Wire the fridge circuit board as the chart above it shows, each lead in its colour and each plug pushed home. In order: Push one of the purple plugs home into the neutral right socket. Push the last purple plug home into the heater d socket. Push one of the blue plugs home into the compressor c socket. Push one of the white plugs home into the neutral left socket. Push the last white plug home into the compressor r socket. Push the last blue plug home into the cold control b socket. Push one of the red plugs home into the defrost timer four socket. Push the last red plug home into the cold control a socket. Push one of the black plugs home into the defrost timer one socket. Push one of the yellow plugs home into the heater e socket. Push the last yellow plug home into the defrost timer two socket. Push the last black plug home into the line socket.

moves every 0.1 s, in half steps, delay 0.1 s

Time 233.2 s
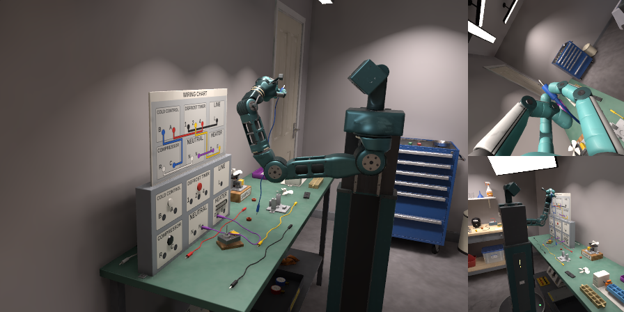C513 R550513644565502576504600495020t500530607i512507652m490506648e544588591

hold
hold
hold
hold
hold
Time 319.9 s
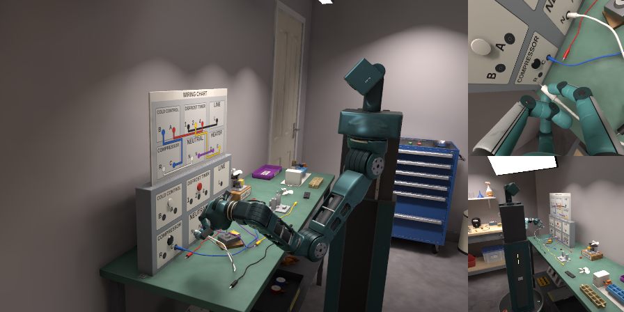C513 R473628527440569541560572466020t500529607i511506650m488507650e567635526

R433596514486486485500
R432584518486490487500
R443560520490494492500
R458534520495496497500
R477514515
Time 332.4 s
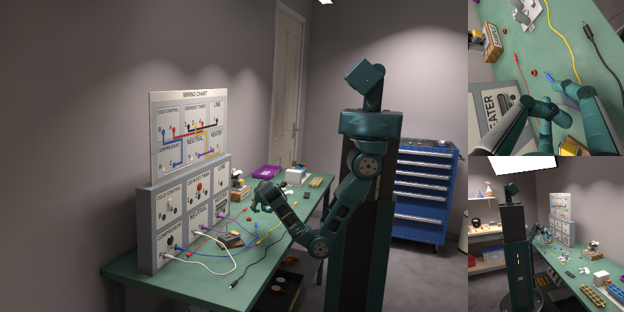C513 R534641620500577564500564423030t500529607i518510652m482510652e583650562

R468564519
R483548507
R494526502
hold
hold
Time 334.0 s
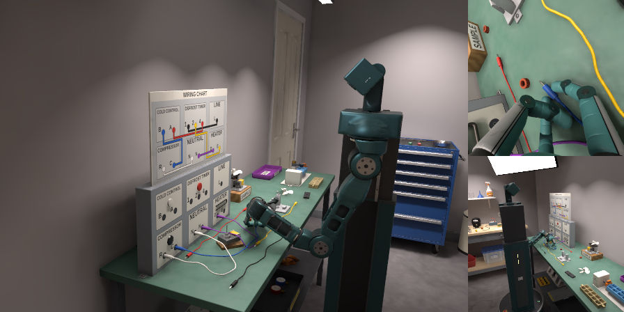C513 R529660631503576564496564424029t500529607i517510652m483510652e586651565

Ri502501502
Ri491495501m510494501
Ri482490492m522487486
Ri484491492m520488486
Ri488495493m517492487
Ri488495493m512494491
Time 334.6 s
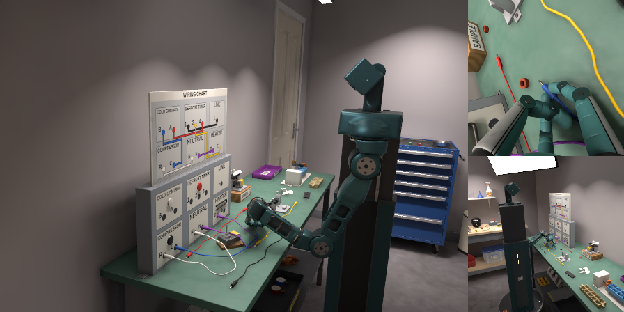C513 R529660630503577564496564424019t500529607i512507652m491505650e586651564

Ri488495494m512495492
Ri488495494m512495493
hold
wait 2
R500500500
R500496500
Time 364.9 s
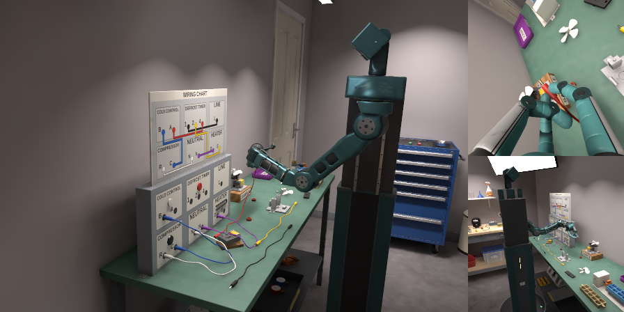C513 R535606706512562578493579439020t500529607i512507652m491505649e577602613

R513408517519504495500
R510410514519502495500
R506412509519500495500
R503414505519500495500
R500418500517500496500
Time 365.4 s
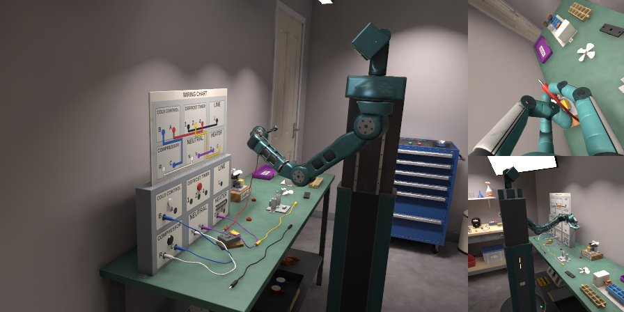C513 R537582710516547587495588453020t500529607i512507652m491505649e575598616

R497418495514500497500
R496418491512500497500
R493416489512500499500
R493420487512500497500
R490420486512500497500
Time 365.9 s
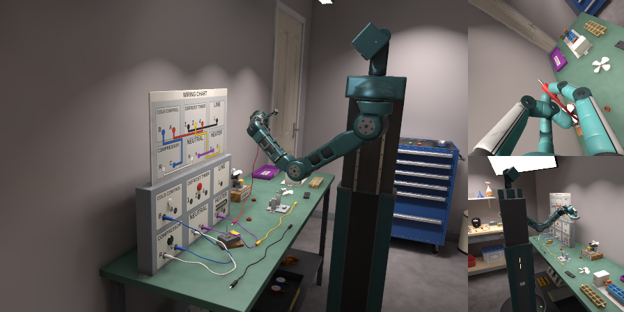C513 R536559708517535592498593464020t500529607i512507652m491505649e569592617

R490422484514500497500
R490426484517500496500
R492432484519500495500
R492438484519500495500
R492438484520500497500
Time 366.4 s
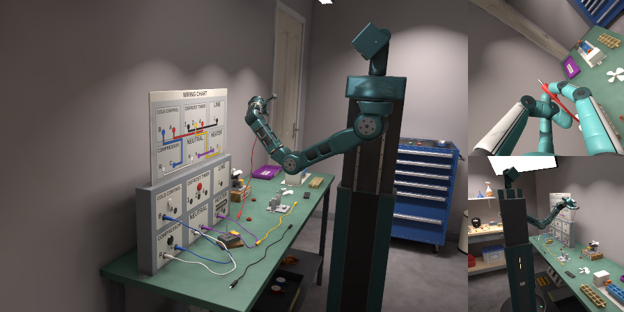C513 R534540705519523596501597477020t500529607i512507652m491505649e565587617

R494440483518500497500
R493440481516500496500
R493442481514502497500
R493448481510502498500
R493460481506504499500
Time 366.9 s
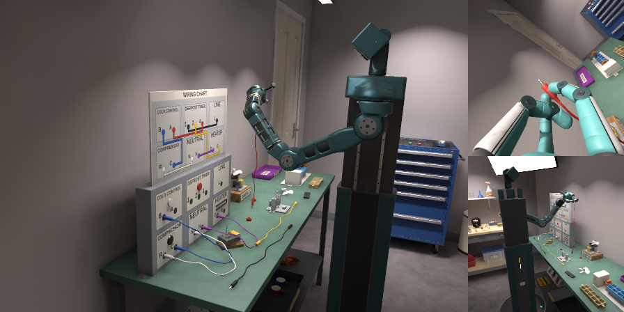C513 R532522699520506598504600493020t500529607i512507652m491505649e561581617

R493472479504508499500
R497484474502510500500
R504494468500514500500
R514498459500518500500
R524496450502520500500
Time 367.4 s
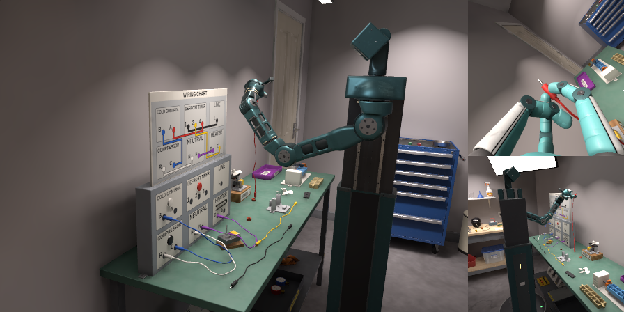C513 R531517692529504596505600494020t500529607i512507652m491505649e557578613

R533496444501522498500
R538498441501524496500
R542500440500524494500
R544500439502524491500
R543500444503524489500
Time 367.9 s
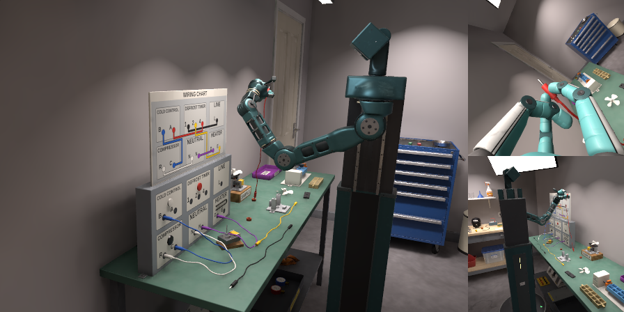C513 R540516678546502589507600494020t500529607i512507652m491505649e556581608

R540502446505524486500
R538502453506522484500
R533502461504520484500
R526502473503516487500
R518500483504512491500
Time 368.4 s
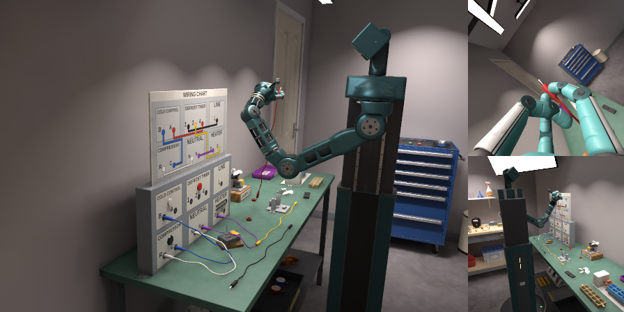C513 R552516663564491576519598496020t500529607i512507652m491505649e560589603

R508500492
hold
hold
R502506500500502498500
R506514499501502496500
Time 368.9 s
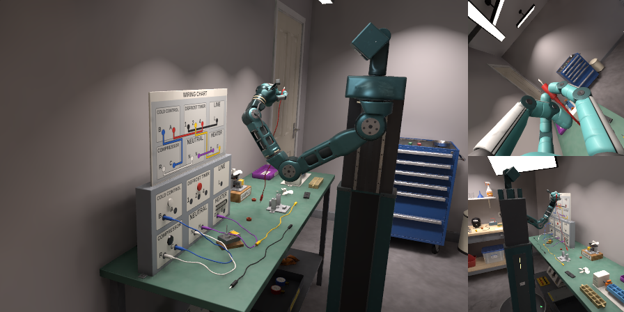C513 R554516662566487574522597497020t500529607i512507652m491505649e560590602

R506524499
R504532499500498500500
R504538499500496500500
R501540498500494500500
R496540493498490500500
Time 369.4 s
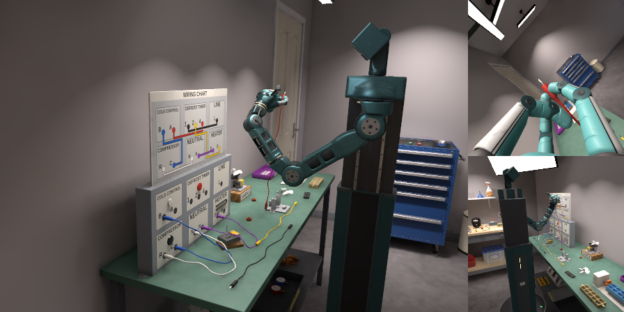C513 R555524661565486574524597497020t500529607i512507652m491505649e566597600

R492542485497486503500
R486544477495482503500
R481546468493480504500
R476548456491478506500
R475550451487474507500
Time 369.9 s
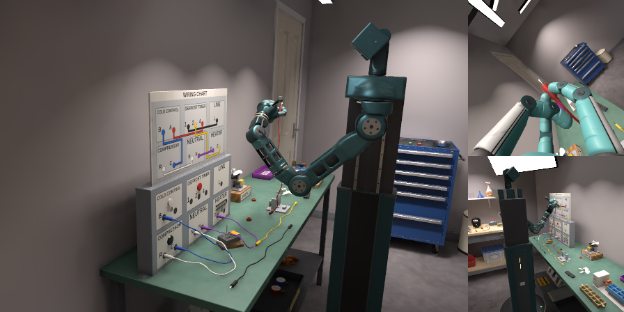C513 R551535657555490583523597497020t500529607i512507652m491505649e570604594

R472550447484472510500
R472550447483470513500
R472550447481466513500
R474550447481462515500
R474552445480458518500
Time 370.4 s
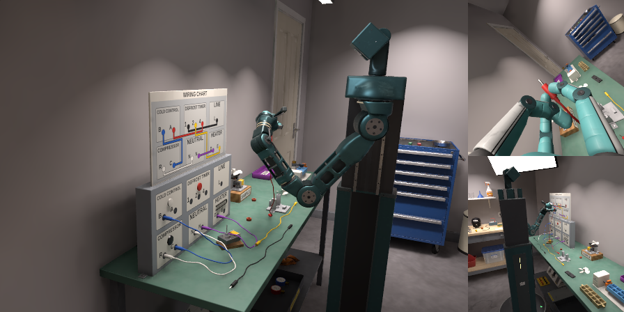C513 R542551642526509596514598487020t500529607i512507652m491505649e577611580

R469556444477456516500
R466562439476456512500
R463566435477456508500
R460566434476456504500
R458564434477456500500
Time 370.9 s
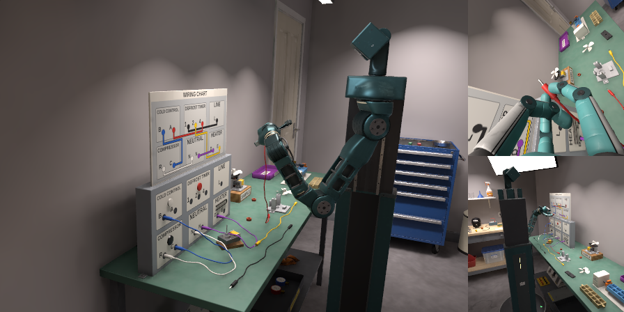C513 R533566627488528595511596473020t500529607i512507652m491505649e586616573

R460558440478458495500
R466550449480460495500
R474536461482464494500
R481522476486470493500
R491510488491482496500
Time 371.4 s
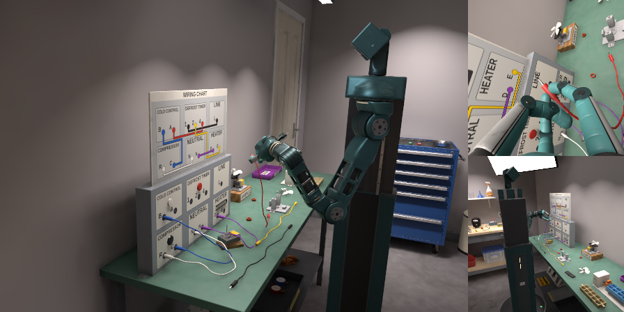C513 R522581612456546577526589462020t500529607i512507652m491505649e595620570

hold
hold
hold
hold
hold
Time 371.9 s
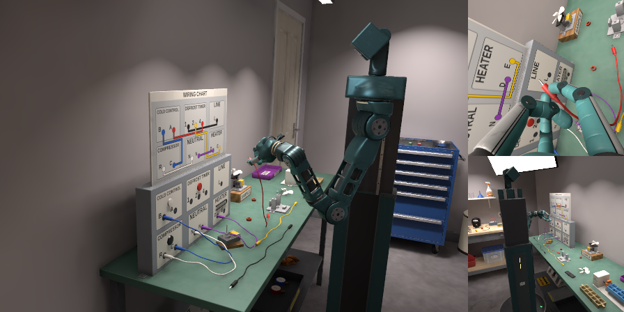C513 R521583610451550571531587461020t500529607i512507652m491505649e596621571

hold
hold
hold
hold
R486514495495490495500
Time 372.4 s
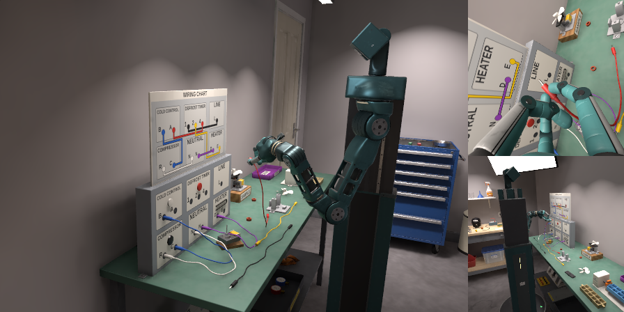C513 R521583610451550571531587461020t500529607i512507652m491505649e595621571

R470532489489478490500
R454546483486470487500
R445556477481464484500
R438564475477462483500
R436566475477460483500
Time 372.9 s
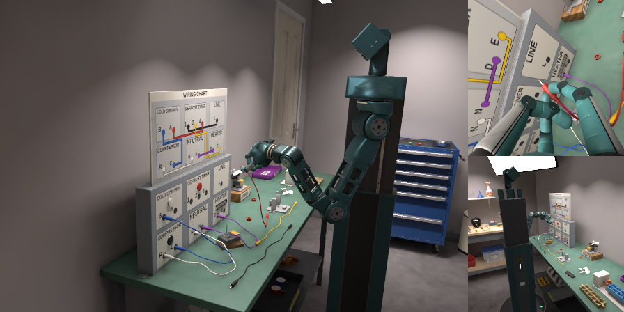C513 R512592606443561555547579460020t500529607i512507652m491505649e596621573

R438564475475460484500
R438560477473464484500
R436558483474468486500
R434554492479474489500
R445540502486484493500
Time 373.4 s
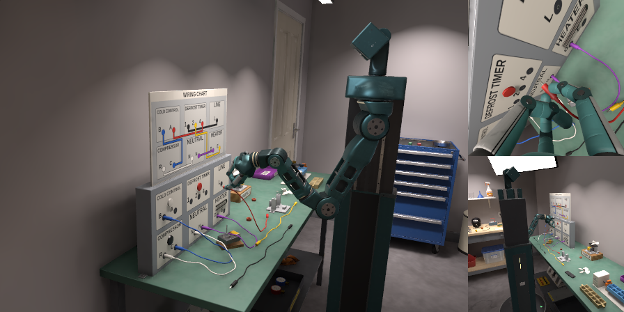C513 R493611599442580516572560464020t500529607i512507652m491505649e589618580

R461522508493494498500
R479510507
hold
hold
hold
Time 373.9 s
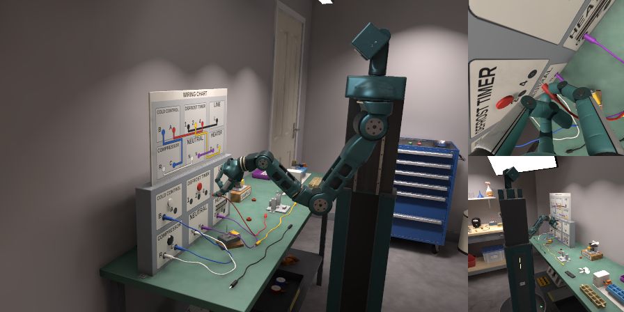C513 R485616600443582509575556465020t500529607i512507652m491505649e586616582

hold
hold
hold
R493496506497496497500
R488494511497492495500
R486496512497494497500
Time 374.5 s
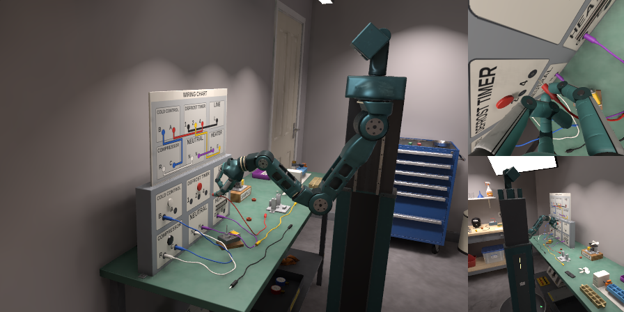C513 R485615600444582507576555466020t500529607i512507652m491505649e584615583

R489502505
R490500501500498500500
R492502500
R494502500
R494502501
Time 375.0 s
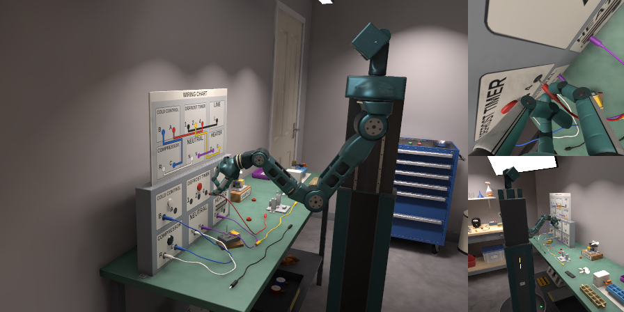C513 R482616601445583505578554467020t500529607i512507652m491505649e582614584

R494500501
R493500504
R491500504
hold
hold
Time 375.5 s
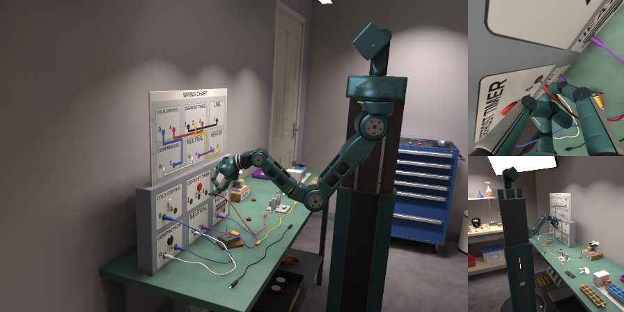C513 R481616602445583505578554467019t500529607i512507652m491505649e581614584

hold
hold
hold
R496500501
R500500500
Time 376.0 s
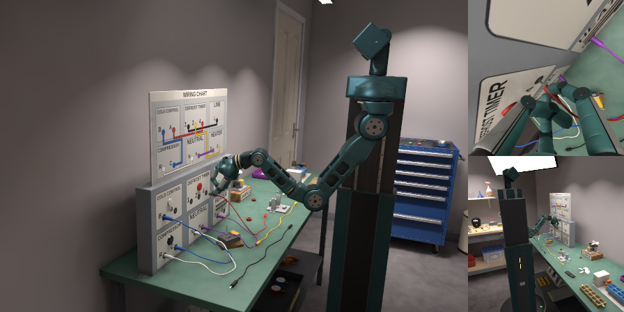C513 R481616602445583505578554467019t500529607i511507651m490506649e581614584

R503498503
R503496505
hold
R499498502
R495500503
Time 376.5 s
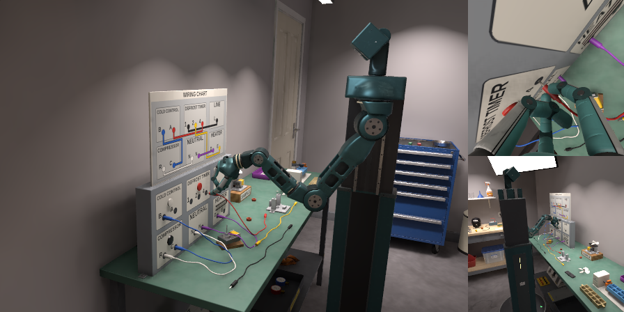C513 R481615602444583505578554467019t500529607i511506651m490506650e581614585

R493500504
R495500503
R495500503
hold
hold
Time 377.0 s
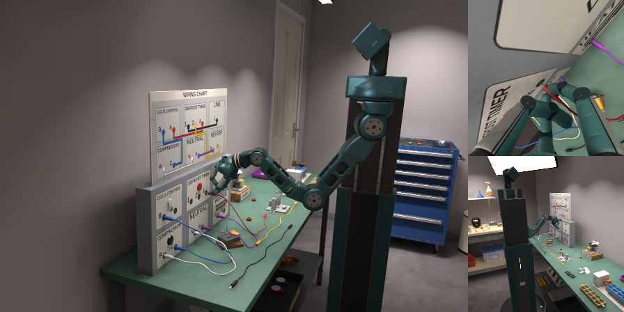C513 R480615603445583505578554467019t500529607i511506651m490506650e580613585

hold
Ri495497500m507496499
Ri481489486m519489485
hold
Rt500500499
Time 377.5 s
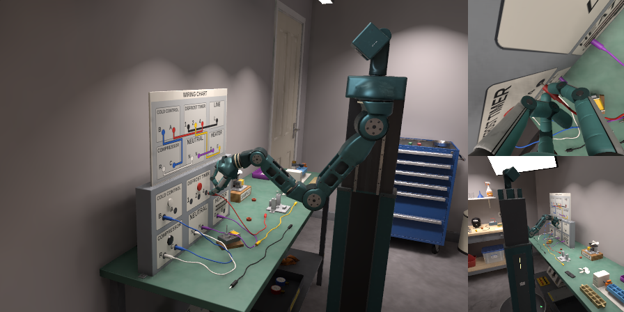C513 R480615603445583505578554467018t500529607i510506651m491505650e580613585

Ri483490488
R498498500
hold
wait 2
R496498501
hold
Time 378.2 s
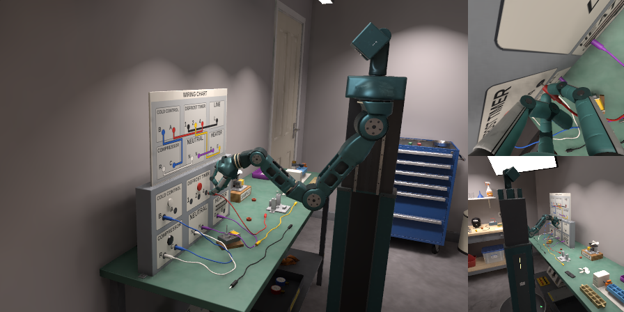C513 R480615603445583505578554467019t500529606i510506650m490506650e580613585

R494498501
R494498501
hold
hold
hold
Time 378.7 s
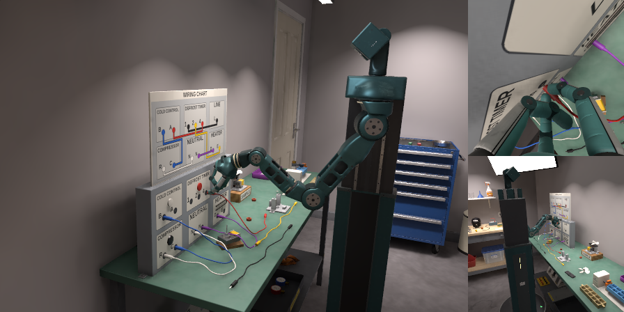C513 R479615603445583505578554467019t500529606i510506650m490506650e580613585

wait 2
Ri496498496m505497495
Ri511506498m489506498
hold
Ri511506498m489506498
Ri507504502m493504502
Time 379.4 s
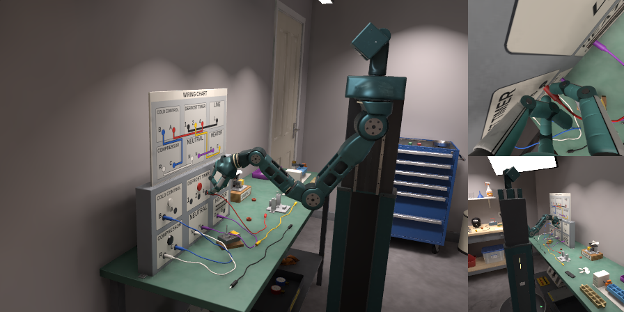C513 R479615603444583505578554467030t500529606i518510648m483510647e580613585

Ri501501503m499501504
Ri498499504m502499505
hold
hold
Rt500500501i498499501
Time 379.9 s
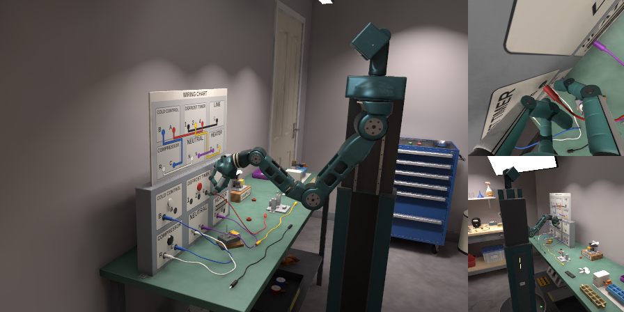C513 R479615603444583505578554467034t500529606i521512652m480511652e580613585

hold
hold
R511502495
R522506488
R523506486
R520504489
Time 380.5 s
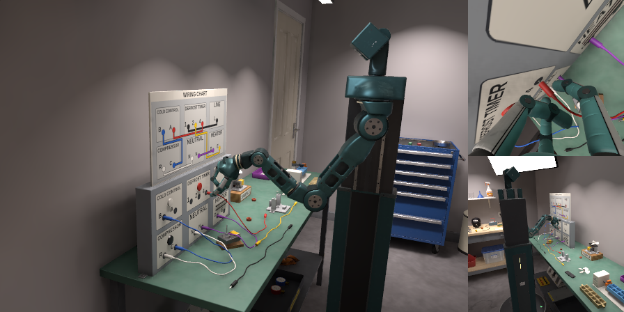C513 R483616602444583505578554467032t500530607i519511653m481511652e583614584

R513502493
hold
hold
hold
Ri492495500m509495501
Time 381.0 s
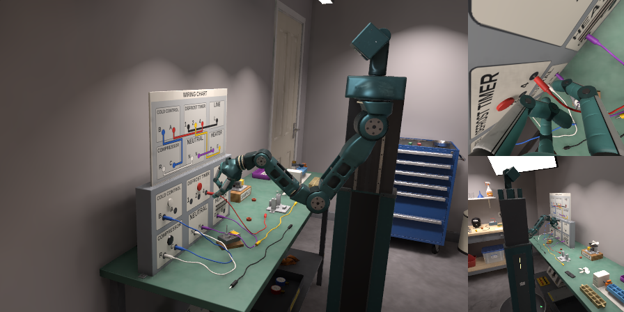C513 R484616601444583505578554467032t500529607i519511653m481511652e584615584

Ri478487487m522487487
Ri478487486m522487486
Ri479488485m520488485
Ri479488484m520488484
R500498500i480488484m520488484
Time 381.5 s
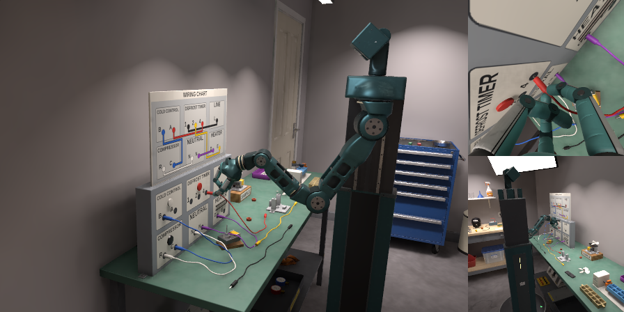C513 R484616601445583505578554467016t500529607i509505649m492505648e584615584

hold
Rt500500499
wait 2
R498500500
R496504501
R492504502
R489504505
